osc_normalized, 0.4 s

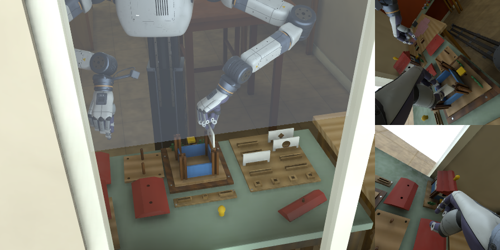R 548 -108 200, 0 0 -100, 100 0 0, 11, tips 15 28 125, 15 65 125, 6 43 74, -10 40 66, -21 39 59. L 453 215 161, 16 6 -99, -20 98 3, 0, tips 18 -39 124, 18 -57 124, 6 -43 75, -10 -40 66, -21 -39 60. Base. Camera 1729 257 1066, -81 -8 -57, -6 100 -4

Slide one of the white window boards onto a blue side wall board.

[0.000, 0.000, 0.000, 0.000, 0.000, 0.000, 0.77, 0.000, 0.000, 0.000, 0.000, 0.000, 0.000, 0.000, 0.000, 0.000, 0.000, 0.000, 0.000, 0.000, 0.000, 0.000, 0.020, 0.003, -0.040, -0.019, 0.113, 0.001, 1.00, 0.000, 0.000, 0.000, 0.000, 0.000, 0.000, 0.000, 0.000, 0.000, 0.000, 0.000, 0.000, 0.000, 0.000, 0.000, 0.000, 0.000, 0.000]
